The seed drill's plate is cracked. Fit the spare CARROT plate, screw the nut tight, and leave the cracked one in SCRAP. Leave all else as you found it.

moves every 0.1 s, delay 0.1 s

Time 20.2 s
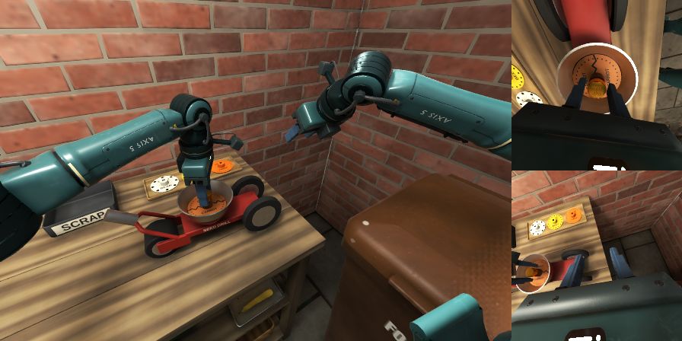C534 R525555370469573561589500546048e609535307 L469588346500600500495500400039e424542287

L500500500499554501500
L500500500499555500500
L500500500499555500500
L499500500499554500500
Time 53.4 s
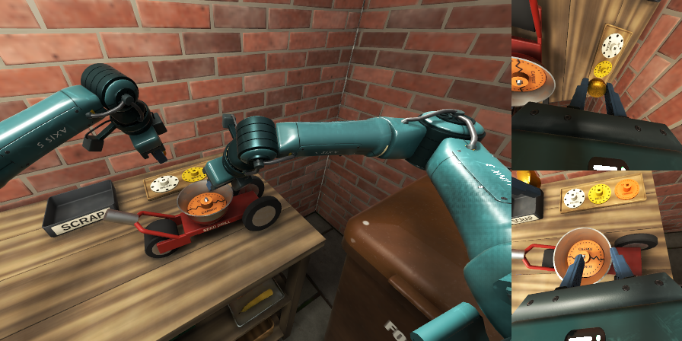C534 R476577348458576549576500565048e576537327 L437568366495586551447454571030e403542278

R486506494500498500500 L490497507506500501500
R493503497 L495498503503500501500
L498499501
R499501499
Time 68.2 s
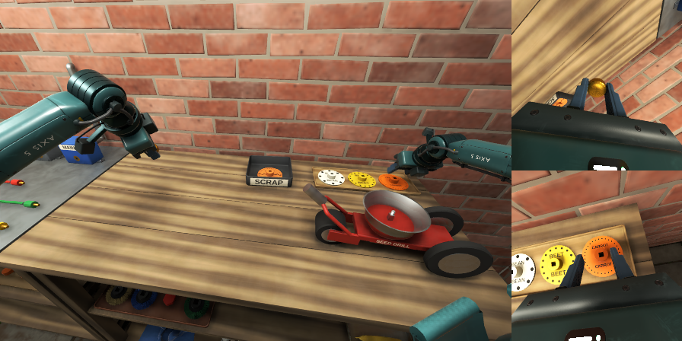C534 R626605404507579561599499490045e617541297 L432567369494581558448448568030e400544275

R506521507
R504517504
R501510501
R500505500
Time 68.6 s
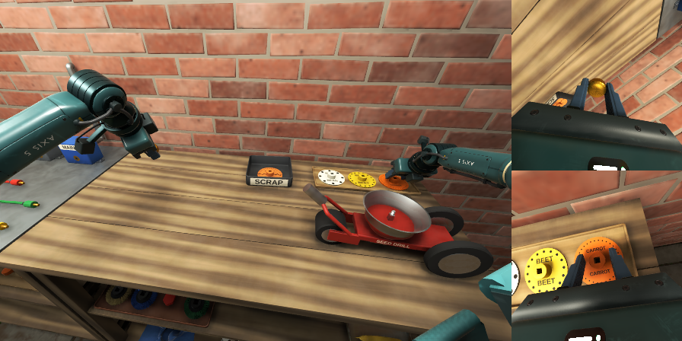C534 R628613407507579561599499490044e613544302 L432567369494581558448448568030e400544275

R500503500
hold
hold
R500500500500500500460
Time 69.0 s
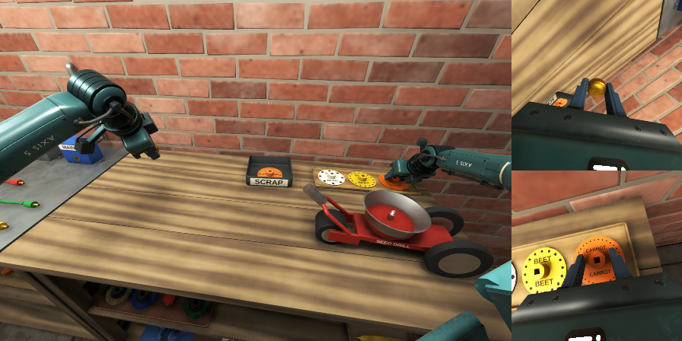C534 R628614407507579561599499490044e613545303 L432567369494581558448448568030e400544275

R500500500500500500460
R500500500500500500460
hold
hold
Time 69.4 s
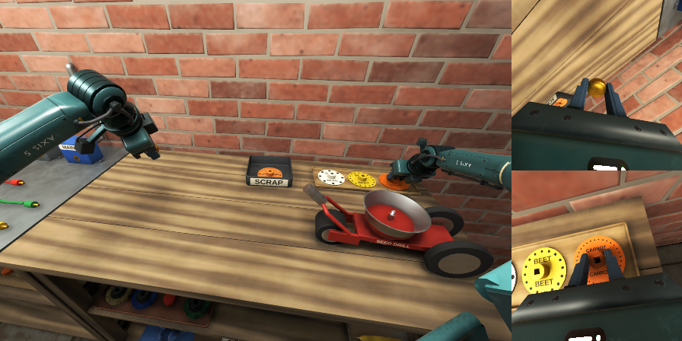C534 R628614407507579561599499490029e613545303 L432567369494581558448448568030e400544275

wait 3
R500489500
R500476499
R499463498
R498455497
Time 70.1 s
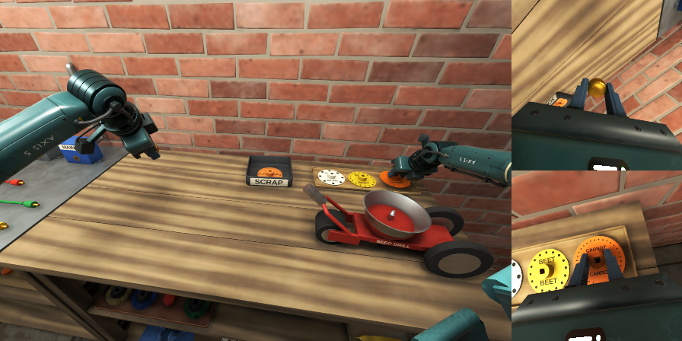C534 R628609407507579561599499490029e614543301 L432567369494581558448448568030e400544275

R498451495499500501500
R497451494
R496451493
R496452493
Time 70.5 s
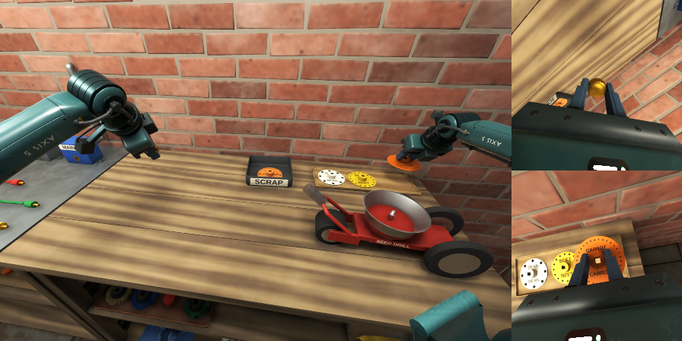C534 R627589405506579561599500490029e618539296 L432567369494581558448448568030e400544275

R496458494e502493494
R497466495e501493497
R498476497e500495499
R499486498e500498500
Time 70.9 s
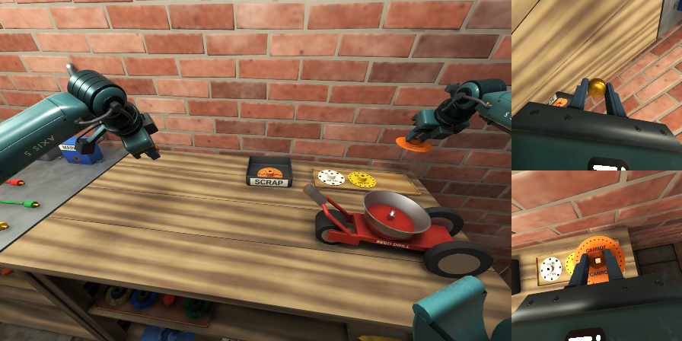C534 R626570402507579561599500490029e619537293 L432567369494581558448448568030e400544275

R499493500e499498500
hold
R500499500
hold
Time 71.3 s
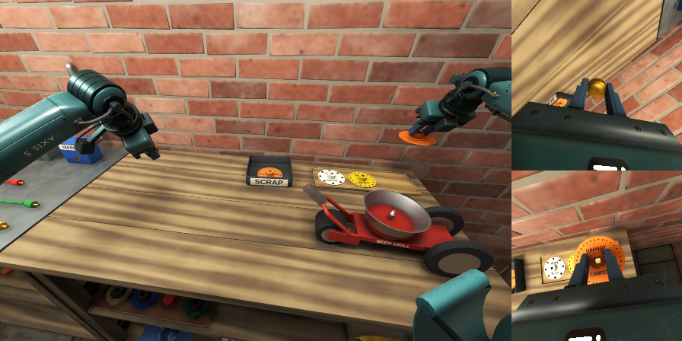C534 R625566401507579561599500490029e619535293 L432567369494581558448448568030e400544275

hold
hold
B500499497
B499497488
R500500500 B499493476
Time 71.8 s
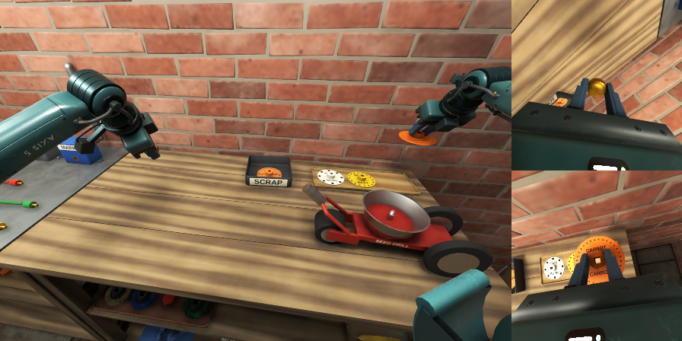C534 R625565401507579561599500490029e619535294 L432567369495581558448448568030e400544275

B498489463
B497486452
B496484442
B496482435
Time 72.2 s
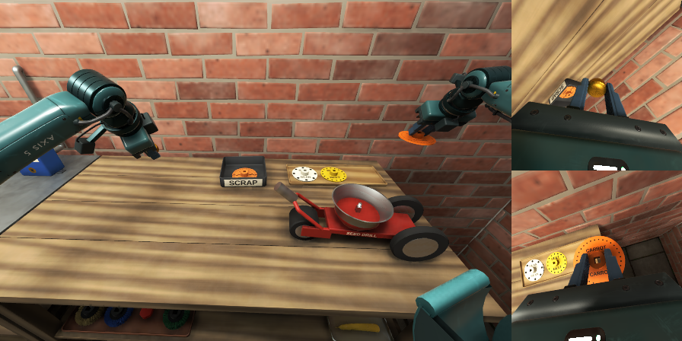C534 R625566401507579561599500490029e617535296 L432567369495581558448448568030e398544273

B495480429
B495479426
B495479424
B495480425
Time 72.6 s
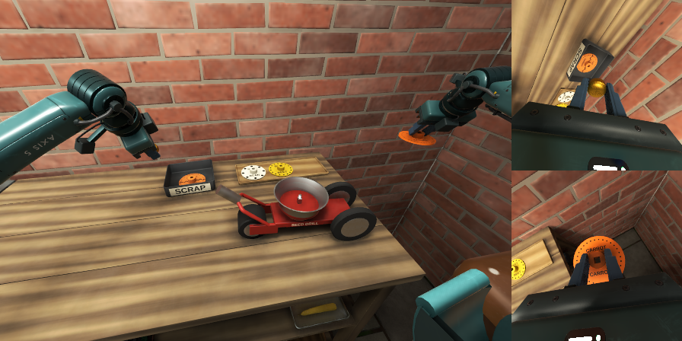C534 R625566401507579561599500490029e616535296 L432567369494581558448448568030e397544272

B495480429
B495481433
B496484441
B497487451
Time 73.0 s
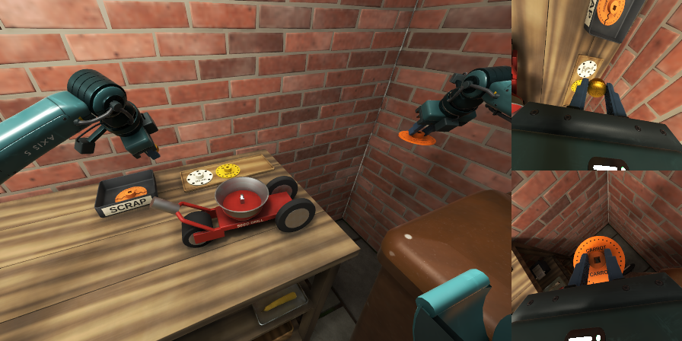C534 R625566401506579561599500490029e616535296 L432567369494581558448448568030e398544273

B498489461
B498492473
B499496486
hold
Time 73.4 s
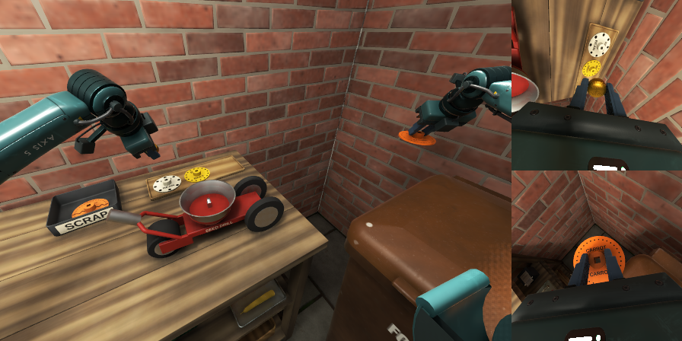C534 R625566401506579561599500490029e618535294 L432567369494581558448448568030e399544275

hold
hold
hold
hold
hold
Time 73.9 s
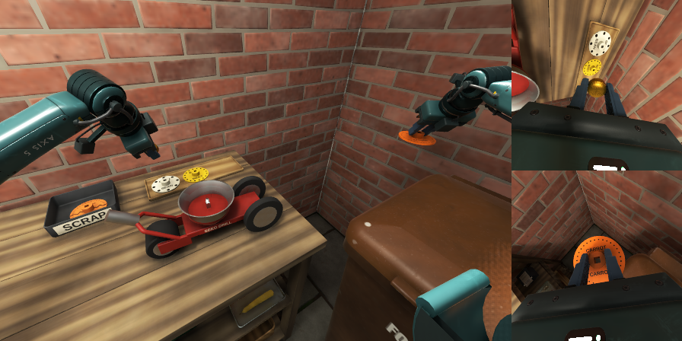C534 R625566401507579561599500490029e619535293 L432567369494581558448448568030e400544275

R488501496500499500500
R474502491500497500500
R460502487500496500500
R452503485500495500500
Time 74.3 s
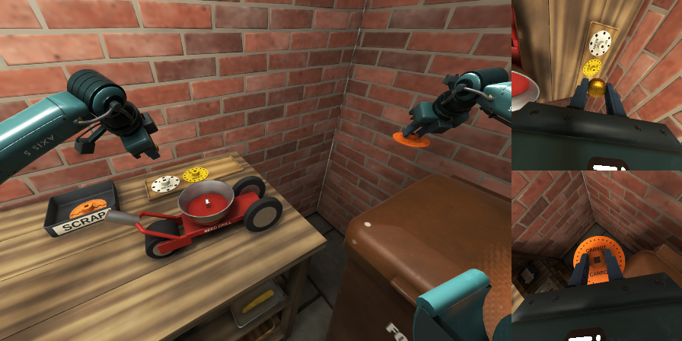C534 R618566399505579561600499492029e620537291 L432567369494581558448448568030e400544275

R448505483500494500500
R447505483500494500500
R447504483500494500500
R447504483500494501500
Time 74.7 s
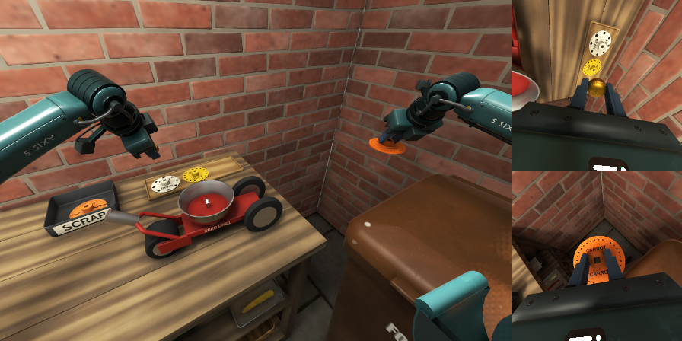C534 R595568391500579562600499501029e622539288 L432567369494581558448448568030e400544275

R447505483500495501500
R447504483500495500500
R447504483499494500500
R447504483499494500500e492489512
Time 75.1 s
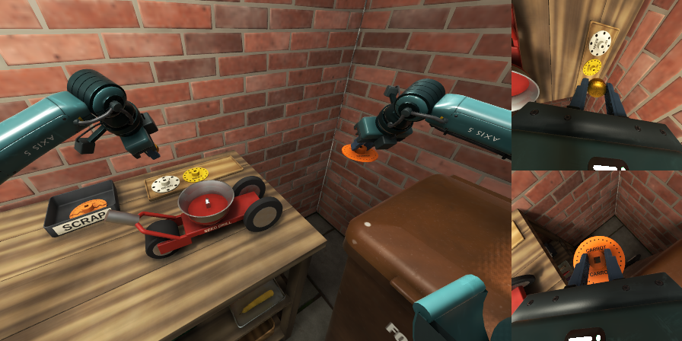C534 R572570383495579562600499509029e621538290 L432567369494581558448448568030e400544275

R447505483500494500500
R447503483501494500500
R448505483500494500500
R448504483500495501500
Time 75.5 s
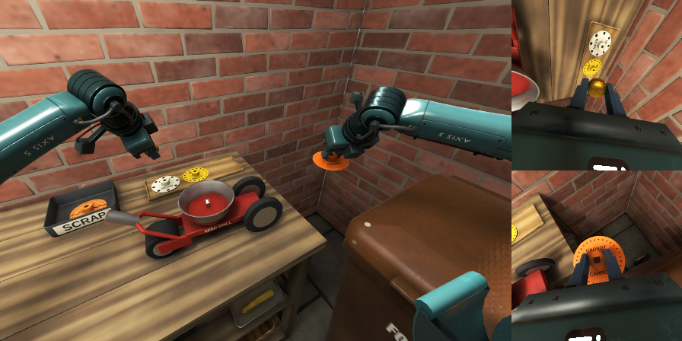C534 R549572375490579561598499517029e617534297 L432567369494581558448448568030e400544275

R447504483500495501500e478485524
R447504483500494500500e472483526
R447504483500494500500e470485526
R447504483500494500500e466486526
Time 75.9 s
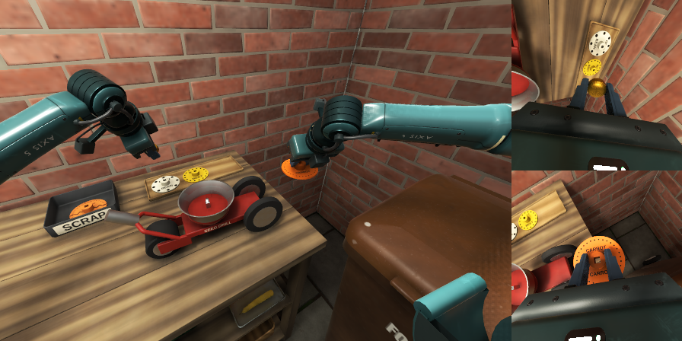C534 R526574367485579560597499525029e607527308 L432567369494581558448448568030e400544275

R447504483500494500500
R447504483500494500500
R448504483500494500500
R448504483500495501500e456492519
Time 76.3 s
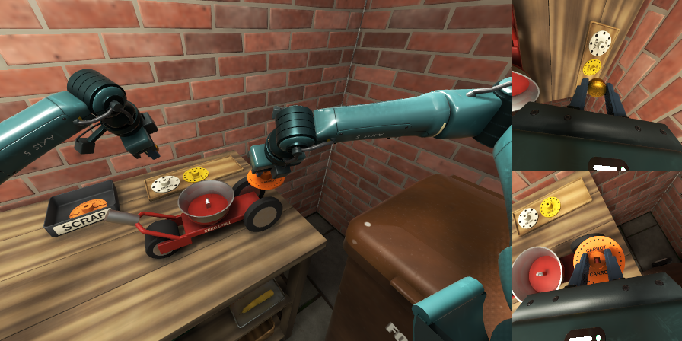C534 R502576359480579558594499534029e590522319 L432567369494581558448448568030e400544275

R448504482500495501500e453492516
R448504482500494500500e452495513
R452504484500494500500e456499510
R458503487500495500500e460498506
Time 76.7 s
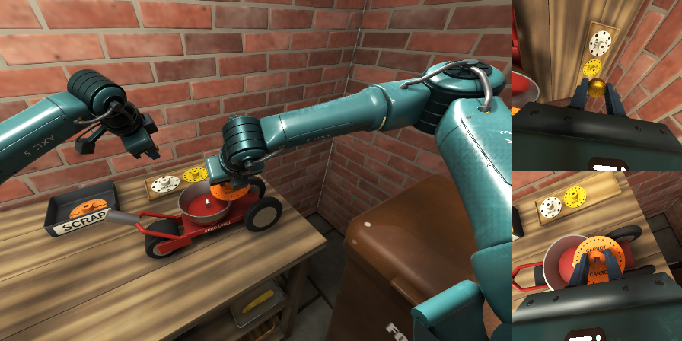C534 R480578351475579556591499541028e570519326 L432567369494581558448448568030e400544275

R471502491
R482501494500498501500
R492500497
R496500499
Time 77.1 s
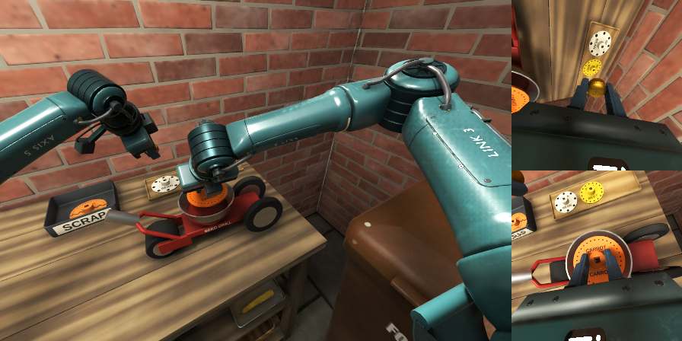C534 R468579347473579555589500545028e557519328 L432567369494581558448448568030e400544275

hold
R500500500
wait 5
R500501500
R500503500501500500500
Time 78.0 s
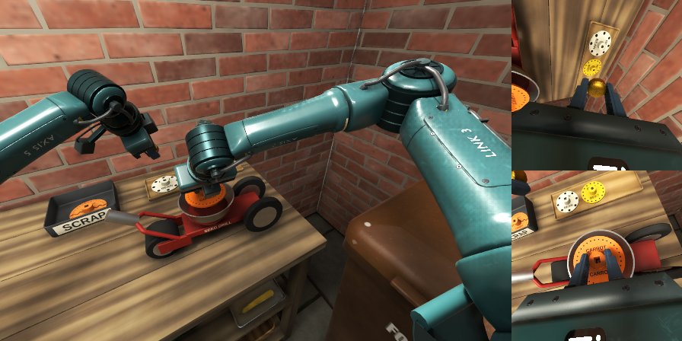C534 R468580347472579555589500545028e556519328 L432567369494581558448448568030e400544275

R500505500
R501505499
R501505499
R500506500
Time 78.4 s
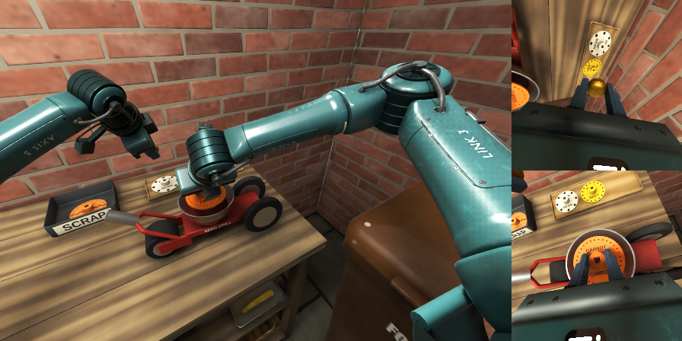C534 R468581347472578556589499545028e556520328 L432567369494581558448448568030e400544275

R500506500
R500506500
R500505500
R500505500
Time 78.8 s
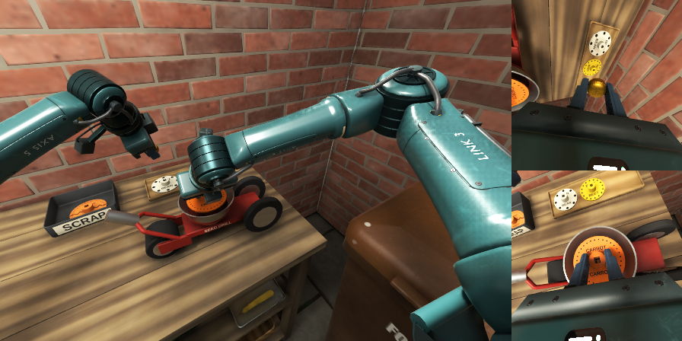C534 R468584347472578556589500545028e556522328 L432567369494581558448448568030e400544275

R500505500
R500506500
R500506500
R500505500
